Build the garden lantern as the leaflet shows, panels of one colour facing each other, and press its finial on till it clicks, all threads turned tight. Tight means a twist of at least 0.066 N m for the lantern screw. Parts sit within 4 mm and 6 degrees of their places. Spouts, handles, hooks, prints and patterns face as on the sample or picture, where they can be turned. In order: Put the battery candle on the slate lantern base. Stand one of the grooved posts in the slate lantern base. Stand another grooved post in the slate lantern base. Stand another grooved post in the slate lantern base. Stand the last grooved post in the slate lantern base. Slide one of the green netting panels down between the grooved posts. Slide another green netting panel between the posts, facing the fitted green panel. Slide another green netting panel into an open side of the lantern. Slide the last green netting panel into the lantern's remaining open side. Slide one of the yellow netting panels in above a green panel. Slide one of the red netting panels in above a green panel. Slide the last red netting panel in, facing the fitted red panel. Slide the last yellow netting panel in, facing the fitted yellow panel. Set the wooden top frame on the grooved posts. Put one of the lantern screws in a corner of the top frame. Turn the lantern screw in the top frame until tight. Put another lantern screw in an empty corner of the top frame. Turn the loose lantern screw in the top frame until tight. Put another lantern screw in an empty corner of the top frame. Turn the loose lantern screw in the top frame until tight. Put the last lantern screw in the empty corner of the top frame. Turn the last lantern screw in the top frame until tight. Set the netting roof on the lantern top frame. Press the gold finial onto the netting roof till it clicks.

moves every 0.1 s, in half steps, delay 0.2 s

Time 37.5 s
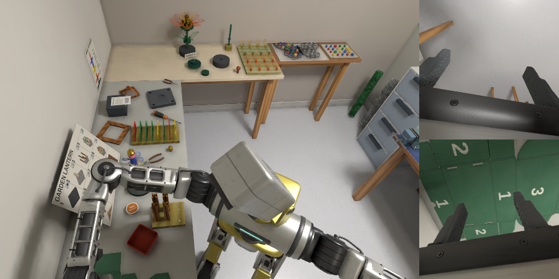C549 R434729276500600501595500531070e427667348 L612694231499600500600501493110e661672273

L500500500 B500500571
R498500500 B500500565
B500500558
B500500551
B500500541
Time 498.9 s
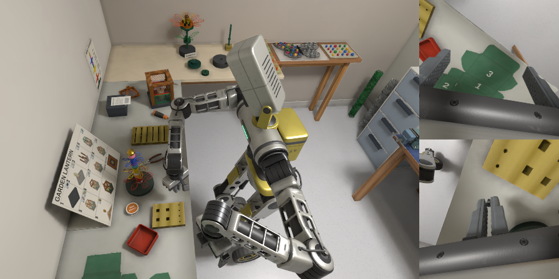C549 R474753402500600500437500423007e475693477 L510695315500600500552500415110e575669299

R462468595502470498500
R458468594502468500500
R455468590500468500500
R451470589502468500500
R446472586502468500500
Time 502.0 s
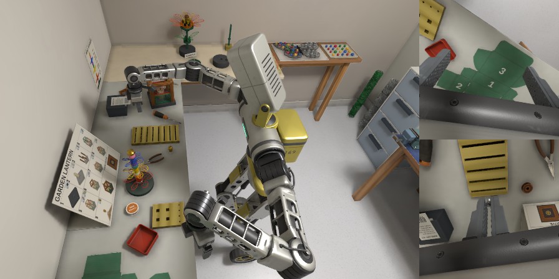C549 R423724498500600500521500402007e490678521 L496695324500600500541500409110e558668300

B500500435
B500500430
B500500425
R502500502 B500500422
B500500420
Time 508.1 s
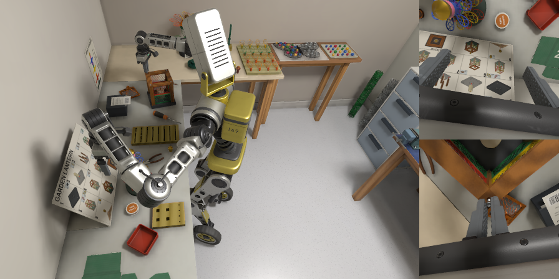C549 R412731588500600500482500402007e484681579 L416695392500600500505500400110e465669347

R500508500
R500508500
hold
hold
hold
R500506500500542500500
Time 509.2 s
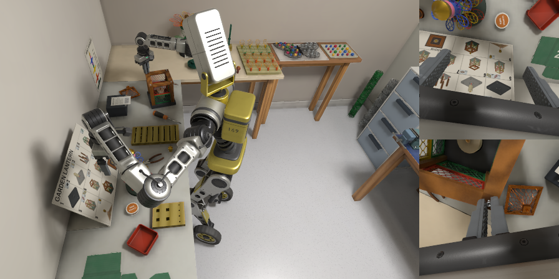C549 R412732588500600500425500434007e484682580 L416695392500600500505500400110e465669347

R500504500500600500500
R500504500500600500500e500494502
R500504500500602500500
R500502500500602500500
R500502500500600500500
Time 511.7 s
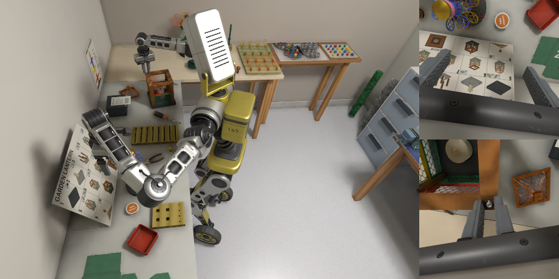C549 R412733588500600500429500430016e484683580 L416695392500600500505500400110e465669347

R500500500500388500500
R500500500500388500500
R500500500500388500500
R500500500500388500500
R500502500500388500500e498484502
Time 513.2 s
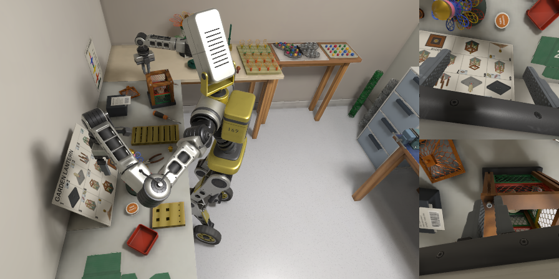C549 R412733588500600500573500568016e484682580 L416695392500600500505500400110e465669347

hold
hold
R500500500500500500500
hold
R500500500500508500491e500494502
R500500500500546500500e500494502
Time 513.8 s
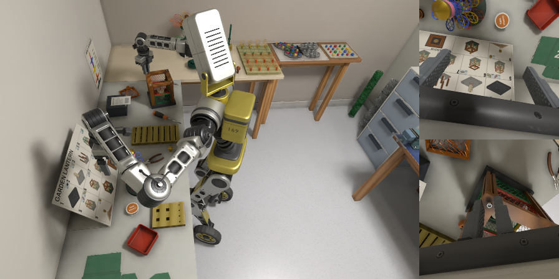C549 R412733588500600500550500587016e484682579 L416695392500600500505500400110e465669347

R500500500500588500500
R500500500500608500500
R500500500500610500497
R500500500500612500506
R500500500500612500500
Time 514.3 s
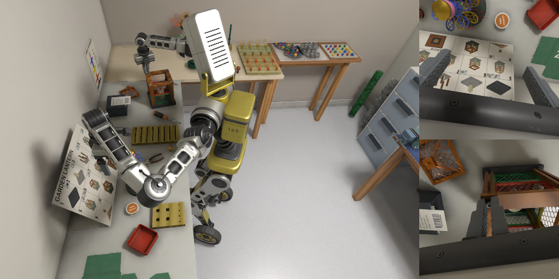C549 R412733588500600500596500530007e484682580 L416695392500600500505500400110e465669347

R500500500500612500500
R500500500500612498500e500490500
R500500500500610498500
R500500500500610500500
R500500500500612500500
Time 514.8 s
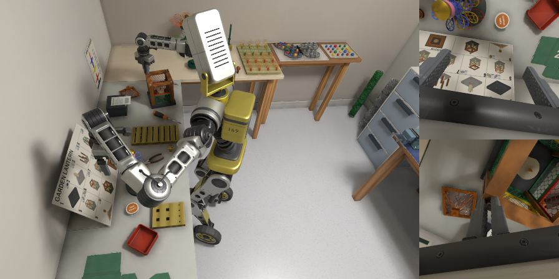C549 R412733588500600500574500432008e484682580 L416695392500600500505500400110e465669347

R500500500500612500500
R500500500500612500500
R500500500500612500500
R500500500500612500500
R500500500500612500500
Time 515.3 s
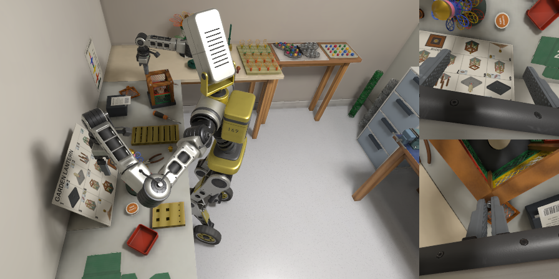C549 R412733588500600500479500402008e484683580 L416695392500600500505500400110e465669347

R500500500500610500500e500486502
R500500500500610500500
R500500500500612500500
R500500500498612500500
R500500500500612500500
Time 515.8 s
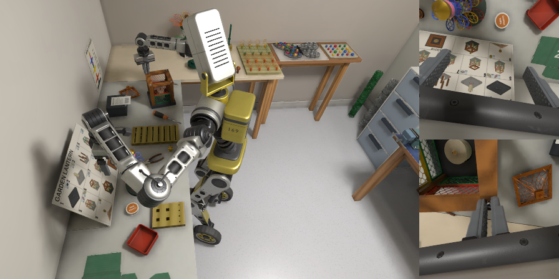C549 R412733588500600500402500479008e484682580 L416695392500600500505500400110e465669347

R500500500500612500500e502496502
R500500500500612500500
R500500500500612500500
R500500500500610500500
R500500500500602500500
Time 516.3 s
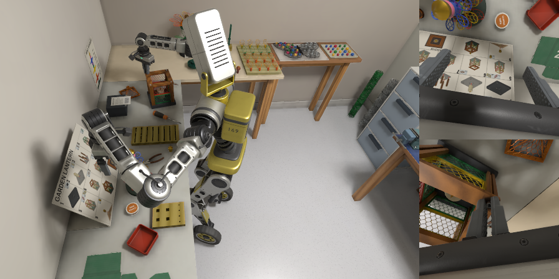C549 R412733588500600500425500566008e484683580 L416695392500600500505500400110e465669347

R500500500500566500500
hold
R500500500500504500500
hold
R500500500500492500510
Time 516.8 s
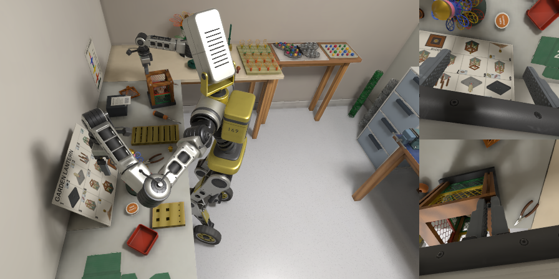C549 R412733588500600500466500594008e484684580 L416695392500600500505500400110e465669347

R500500500500454500508
R500500500500412500500
R500500500500392500500e502490502
R500500500500388500500
R500498500500388500500
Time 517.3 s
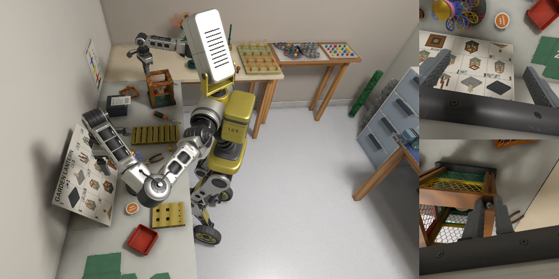C549 R412733588500600500416500554016e484683580 L416695392500600500505500400110e465669347

R500500500500388500500
R500500500500390500500
R500500500500390500500e498496500
R500500500500388500500
R500500500500388500500
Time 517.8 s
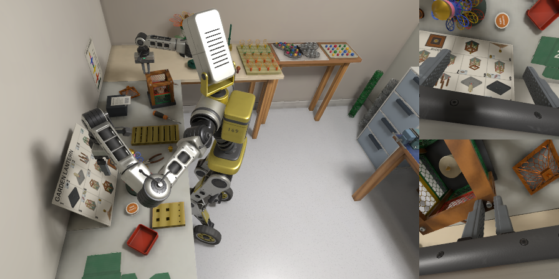C549 R412733588500600500411500455016e484683580 L416695392500600500505500400110e465669347

R500500500500388500500
R500500500500388500500
R500500500500388500500
R500500500500390500500
R500500500500390500500
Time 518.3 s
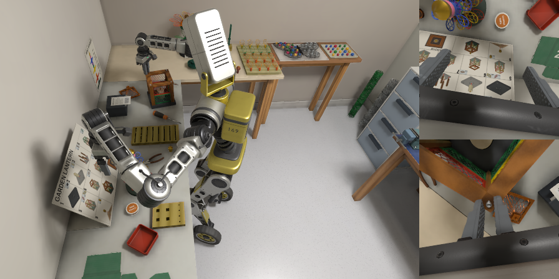C549 R412733588500600500483500401016e484683580 L416695392500600500505500400110e465669347

R500500500500388500500
R500500500500388500500
R500500500500388500500
R500500500500388500500e498484502
R500500500500388500500
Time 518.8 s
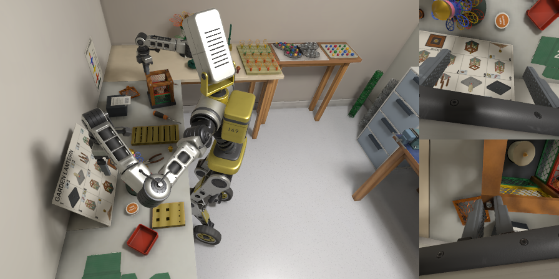C549 R412733588500600500576500436016e484684580 L416695392500600500505500400110e465669347

R500498500500390500500
R500500500500390500500
R500500500500388500500e500496502
R500500500500388500500
R500500500500388500500
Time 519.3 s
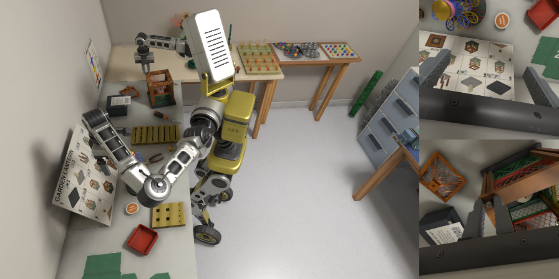C549 R412733588500600500590500543016e484682580 L416695392500600500505500400110e465669347

R500500500500396500500
R500500500500434500500
hold
hold
hold
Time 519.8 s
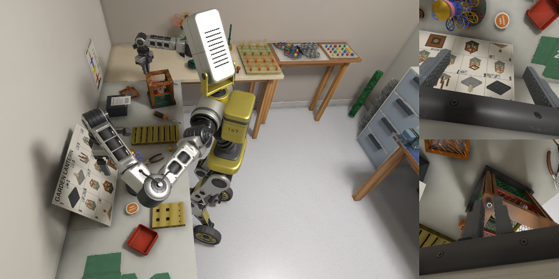C549 R412733588500600500550499587016e484682579 L416695392500600500505500400110e465669347

R498500500500546500492
R500500500500592500500e500496502
R500500500500610500500
R500500500500612500497
R500500500500612500500
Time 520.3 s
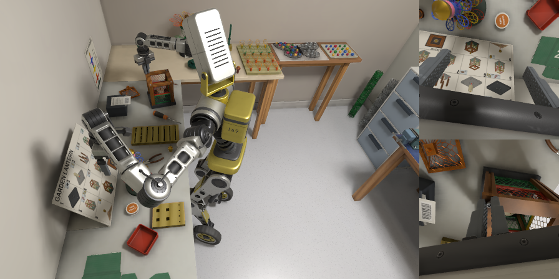C549 R412733588500600500587500549008e484682579 L416695392500600500505500400110e465669347

R500500500500612500500
R500500500500612500500
R500500500500612500500
R500500500500610500500
R500500500500610500500
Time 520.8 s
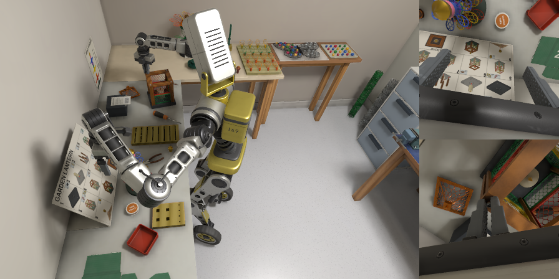C549 R412733588500600500580500440007e484683580 L416695392500600500505500400110e465669347

R500500500500612500500
R500500500500612500500
R500500500500612500500
R498500500500612500500
R498500500500612500500
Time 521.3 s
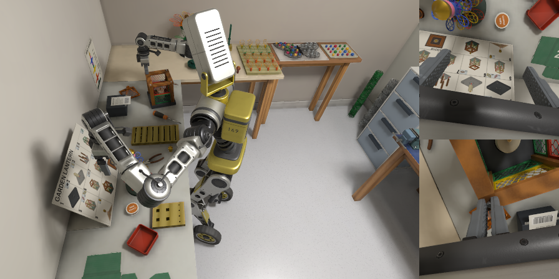C549 R412733588500600500489500401007e484685580 L416695392500600500505500400110e465669347

R500500500500612500500
R500500500500610500500
R500500500500610500500
R500500500500612500500
R500500500500612500500e503466505
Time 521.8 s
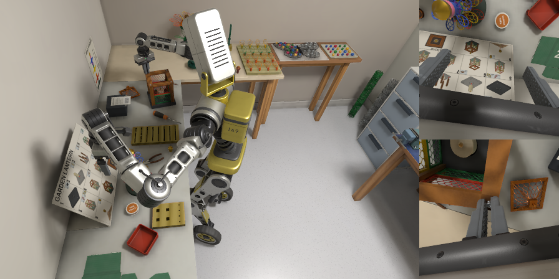C549 R412733588500600500414500449007e483687579 L416695392500600500505500400110e465669347

R500500498500612500500
R500500500500612500500
R500500500500612500500e502496502
R500500500500612500500
R500500500500612500500
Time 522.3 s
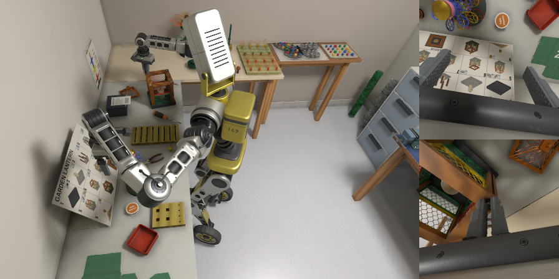C549 R412733588500600500413500549007e484683579 L416695392500600500505500400110e465669347

R500500500500604500500
R500500500500564500500
R500500500500524500500
hold
hold
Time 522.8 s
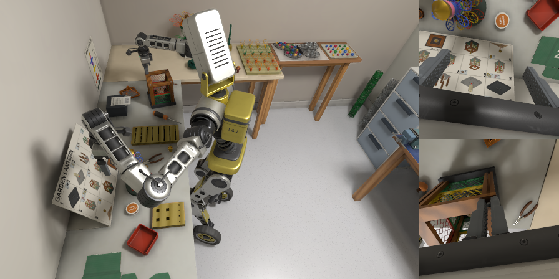C549 R412733588500600500466500594007e484683579 L416695392500600500505500400110e465669347

R500500500500452500508
R500500500500406500500e502492502
R500500500498390500500
R500500500498390500500
R500500500500388500500
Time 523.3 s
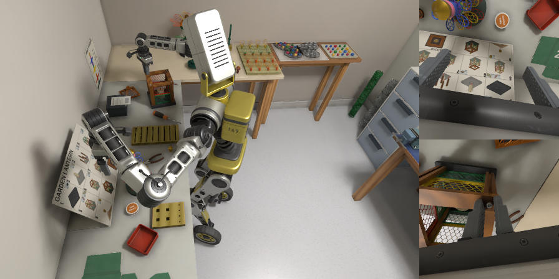C549 R412733588500600500416500555015e484682579 L416695392500600500505500400110e465669347

R500500500500388502500
R500500500500388500500
R500500500500388500500e498494500
R500500500500388500500
R500500502500390500500
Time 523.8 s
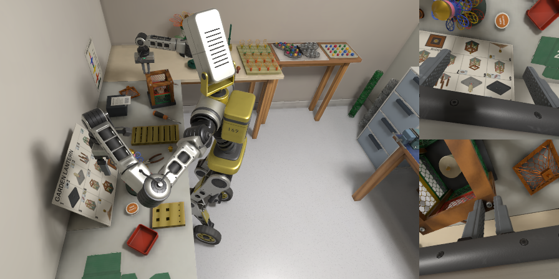C549 R412733588500600500407500464015e484682579 L416695392500600500505500400110e465669347

R500500500500390500500
R500500498500388500500
R500500500500388500500e498496500
R500500500500388500500
R500500500500388500500
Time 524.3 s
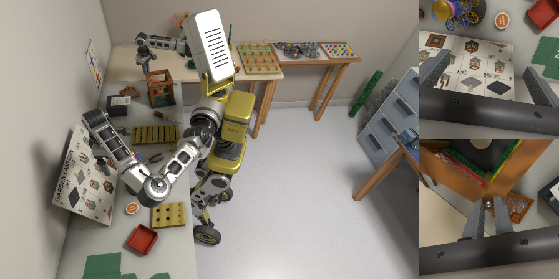C549 R412733588500600500483500401015e484682580 L416695392500600500505500400110e465669347

R500500500500388500500
R500500500500390500500
R500500500500390500500
R500500500500388500500e498490502
R500500500500388500500
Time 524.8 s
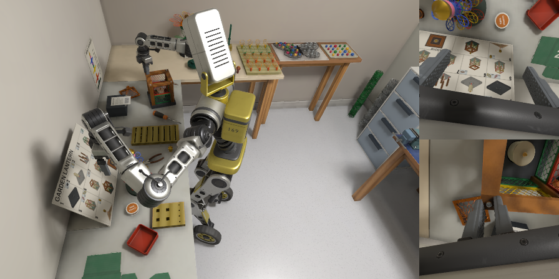C549 R412733588500600500583500444015e484683580 L416695392500600500505500400110e465669347

R500498500500388500500
R500500500500388500500
R500500500500388500500
R500500500500388500500e500496502
R500500500500388500500
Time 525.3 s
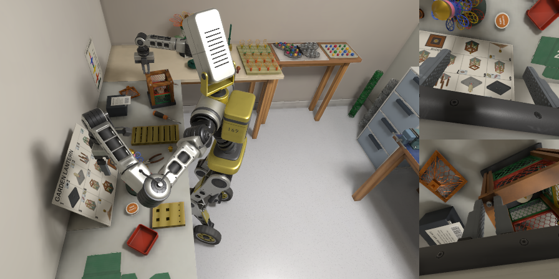C549 R412733588500600500594500534015e484682579 L416695392500600500505500400110e465669347

R500500500500396500500
R500500500500436500500
R500500500498478500500
R500500500498496500500
R500500502500500500500
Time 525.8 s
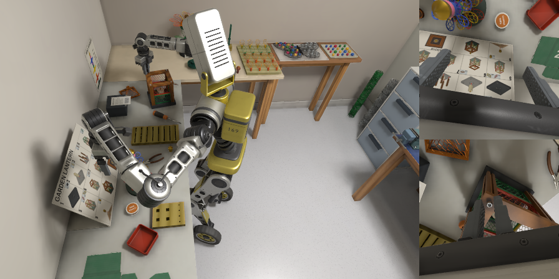C549 R412733588500600500550500587015e484682580 L416695392500600500505500400110e465669347

R500500502500508500492
R500500500500548500500
R500500500500588500500
R500500500500606500500
R500500500500610500500
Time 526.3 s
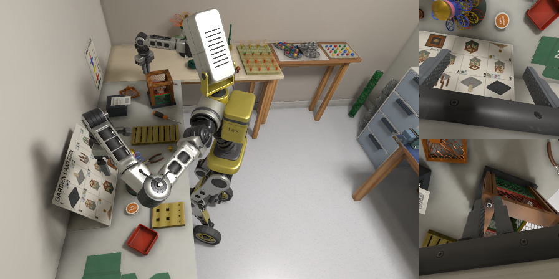C549 R412733588500600500576500565015e484682580 L416695392500600500505500400110e465669347

R500500500502612500500
R500500500500612498500e500490500
R500500498500612498497
R500500500500612500506
R500500500500612500500e500498502
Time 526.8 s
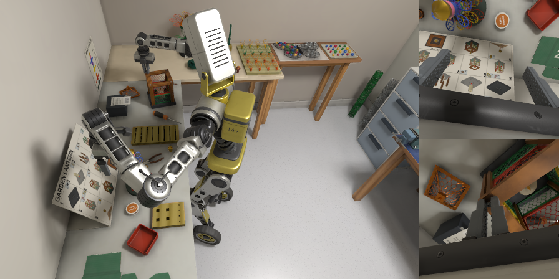C549 R412733588500600500595500468007e484682579 L416695392500600500505500400110e465669347

R500500500500612500500
R500500500500612500500
R500500500500610500500
R500500500500610500500
R500500500500612500500
